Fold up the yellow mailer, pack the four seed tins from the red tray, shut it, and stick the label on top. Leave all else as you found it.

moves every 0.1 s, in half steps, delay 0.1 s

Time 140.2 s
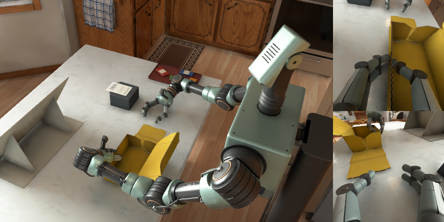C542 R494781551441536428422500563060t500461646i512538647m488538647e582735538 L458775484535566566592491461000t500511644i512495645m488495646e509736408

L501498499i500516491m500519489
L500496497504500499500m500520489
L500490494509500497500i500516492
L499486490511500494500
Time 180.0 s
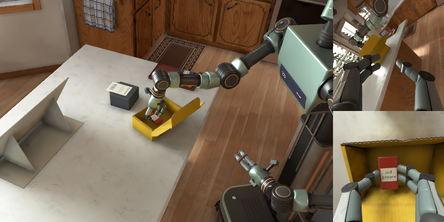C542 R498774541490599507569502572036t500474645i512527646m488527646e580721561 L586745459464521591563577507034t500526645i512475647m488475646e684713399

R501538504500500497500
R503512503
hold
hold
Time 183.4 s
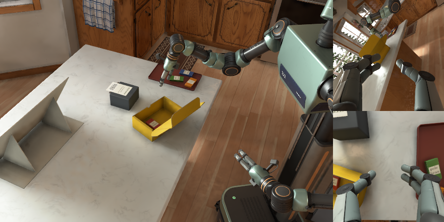C542 R511761603477597505536503593056t500463645i512536646m488536647e596737610 L585745460464522591563577507034t500526645i512475647m488475646e684713399

R555514598501478490500
R560516598499478487500
R562518594497478486500
R559518588499480487500
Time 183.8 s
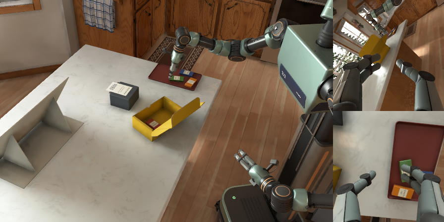C542 R522764624483599503521500598056t500463645i512536646m488536647e607730633 L585745460464522591563577507034t500526645i512475647m488475646e684713399

R538510555500488492500
hold
hold
hold
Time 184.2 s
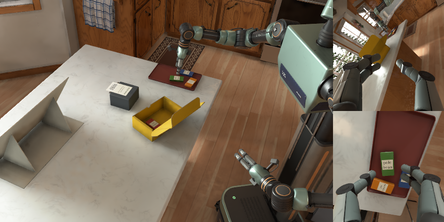C542 R530767636489599501511500599056t500463645i512536646m488536647e614722644 L586745460464522591563577507034t500526645i512475647m488475646e684713399

hold
hold
R504500501
R503500503
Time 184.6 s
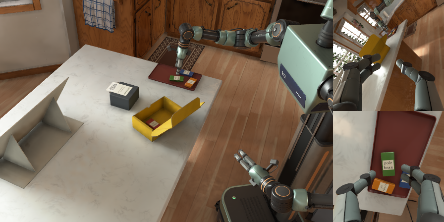C542 R529767636489599502511500599056t500463645i512536646m488536647e614722644 L585745460464522591563577507034t500526645i512475647m488475646e683713399

hold
R503498500
hold
hold
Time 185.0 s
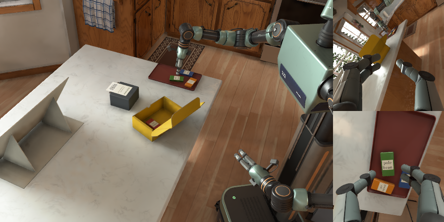C542 R530767636489599502511500599056t500463645i512536646m488536647e614722644 L585745460464522591563577507034t500526645i512475647m488475646e683713399

R497524500
R494548500
R493560499
R494556500500498500500
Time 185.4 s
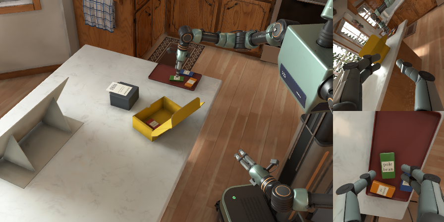C542 R529772636489599501511500599056t500463645i512536646m488536647e614725642 L586745460464522591563577507034t500526645i512475647m488475646e684713399

R497544500
R500524500
hold
hold
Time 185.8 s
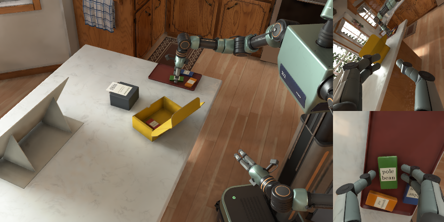C542 R528782636490599501510500599056t500463645i512536646m488536647e613729638 L585745460464522591563577507034t500526645i512475647m488475646e683713399

hold
R501500501
Rt500504500i500496500m500496500
Rt500512500i500488500m500488500
hold
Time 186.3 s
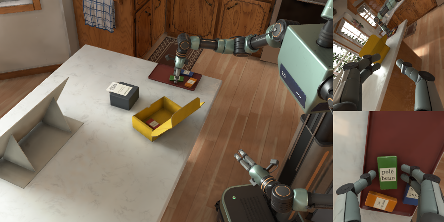C542 R528782636490599502511499599053t500464645i512534646m488535646e613730638 L586745460464522591563577507034t500526645i512475647m488475646e683713399

Rt500510500i500490500m500488500
Rt500506499i500496499m500496499
Rt500515495i500489496m500490497
Rt500524490i500481493m500483494
Rt500524491i500481494m500482495
Rt500525491i500479494m500481495
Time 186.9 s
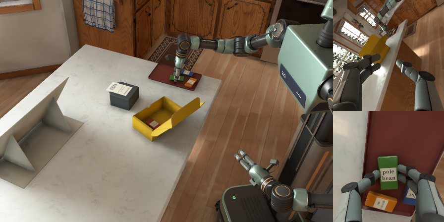C542 R528782636490599502511499599037t500473645i512527646m488527646e613730638 L585745460464522591563577507034t500526645i512475647m488475646e683713399

hold
hold
R503492500
R503482500
R501468501
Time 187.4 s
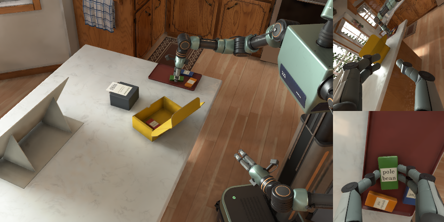C542 R528782636490599501510500599036t500474645i512527646m488527646e613729638 L585745460464522591563577507034t500526645i512475647m488475646e683713399

R499454496499502501500t500522492i500481494m500482495
R485442470500508506500t500517495i500485496m500486497
R468436442503516511500
R458444418503520514500
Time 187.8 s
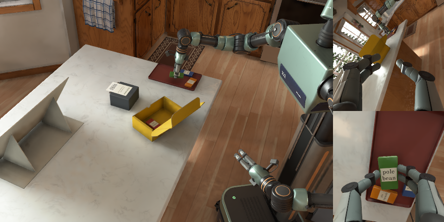C542 R525771632487599502514500599036t500473645i512527646m488527646e610729637 L586745460464522591563577507034t500526645i512475647m488475646e684713399

R455456406500522514500
R460468402500524511500
R464472401499524510500
R474480397496524507500
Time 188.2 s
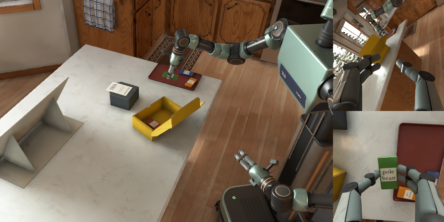C542 R517764615479598505529501596037t500473645i512527646m488527647e603734624 L585745460464522591563577507034t500526645i512475647m488475646e683713399

R482488394494524506500
R485492391493524504500
R487494390493524501500
R492496392496524499500
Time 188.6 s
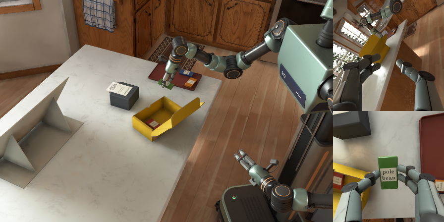C542 R511761592476597505545506589037t500473645i512527646m488527647e596740601 L585745460464522591563577507034t500526645i512475647m488475646e684713399

R495498390496524496500
R498498390496524493500
R502504397496522490500
R503528407496520490500
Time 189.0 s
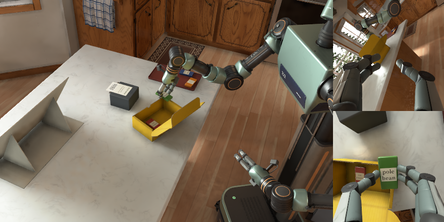C542 R509761569480598506560507579037t500473645i512527646m488527647e592738578 L585745460464522591563577507034t500526645i512475647m488475646e683713399

R503558429497514489500
R502586462500508489500
R499594490501502490500t500519494i500484496m500486496
R500572503t500521492i500482495m500484495
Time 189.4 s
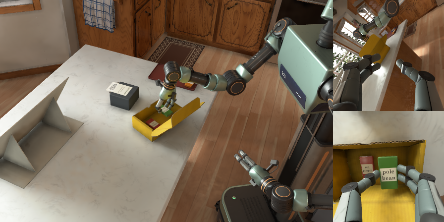C542 R510772554489599507569502572037t500473645i512527646m488527647e591735567 L585745459464521591563577507034t500526645i512475647m488475646e684713399

R503540506500500497500t500524491i500481494m500482494
R503512503t500525491i500480494m500481494
Rt500519494i500484496m500486496
R501502501499500501500t500520493m500485496
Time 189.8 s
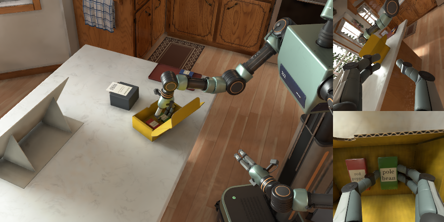C542 R510782554493599508569500572036t500473645i512526646m488526646e591735567 L586745460464522591563577507034t500526645i512475647m488475646e684713399

Rt500523492i500482495m500483496
R500498503500500500500t500525490i500479493m500481494
hold
hold
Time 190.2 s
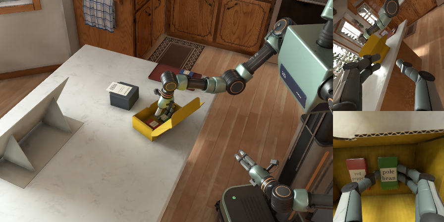C542 R509782554493599508569499572036t500474645i512527646m488527646e591735567 L586745460464522591563577507034t500526645i512475647m488475646e684713399

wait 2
Rt500516495i500486497m500487497
R503500503t500504499i500497499m500497499
Rt500499500i500501500m500501500
Rt500498500i500502500m500503500
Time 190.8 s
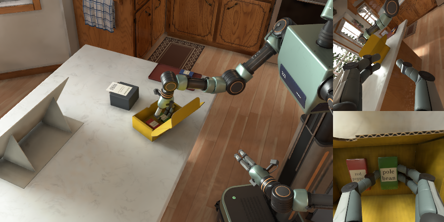C542 R509782554492599508569500572037t500473645i512527647m488527646e591735567 L585745460464521591563577507034t500526645i512475647m488475646e684713399

Rt500497500i500504500m500504500
Rt500495500i500506500m500506500
Rt500485500i500514500m500516500
Rt500479500i500520500m500528500
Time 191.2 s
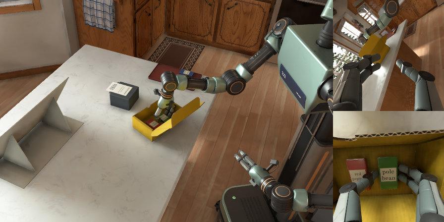C542 R509782554493599508569500572046t500468645i512532647m488530646e591735567 L585745460464522591563577507034t500526645i512475647m488475646e684713399

Rt500478500i500524499m500534498
Ri500516500m500531497
Ri500508500m500522496
hold
